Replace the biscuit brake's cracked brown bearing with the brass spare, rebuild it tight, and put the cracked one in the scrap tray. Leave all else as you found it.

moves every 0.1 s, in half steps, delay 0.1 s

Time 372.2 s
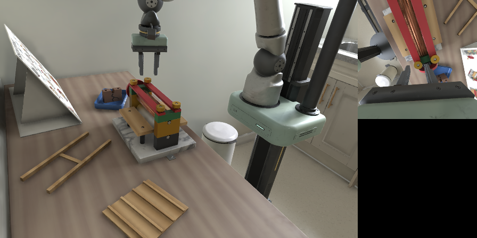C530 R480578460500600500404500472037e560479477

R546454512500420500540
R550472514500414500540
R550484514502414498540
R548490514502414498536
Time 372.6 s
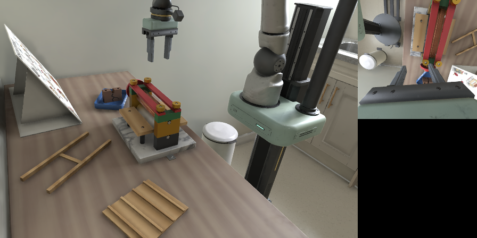C530 R489567463499600500433499426074e572475484

R548496514500414500500
R548500514500416500500
R544500511500426500500
R531502508500442500500
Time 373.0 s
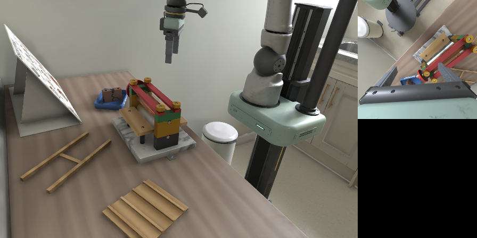C530 R500565466499600500492500400110e582473488

R521502505500460500500
R512502502502476498500
R506502501502488498500
R502502502500496500500
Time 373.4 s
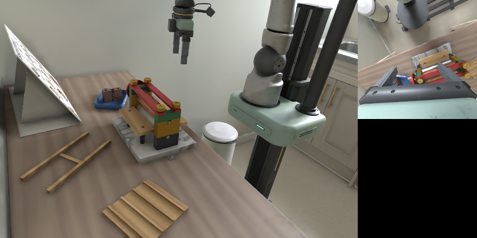C530 R505566467500600500525500403110e586473490

hold
hold
hold
hold
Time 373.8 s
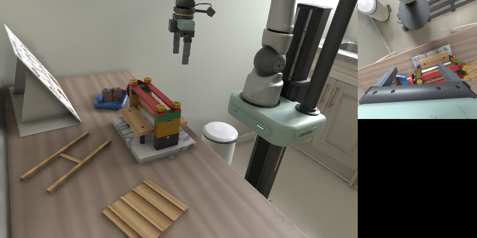C530 R506566468500600500527500404110e587473490

hold
hold
hold
hold
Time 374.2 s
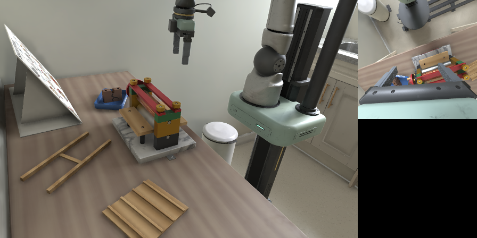C530 R506566468500600500526500404110e587473490

hold
hold
hold
hold
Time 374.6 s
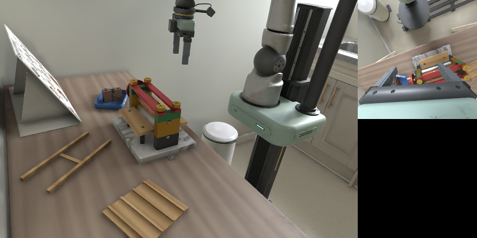C530 R506566468500600500526500404110e587473490

done
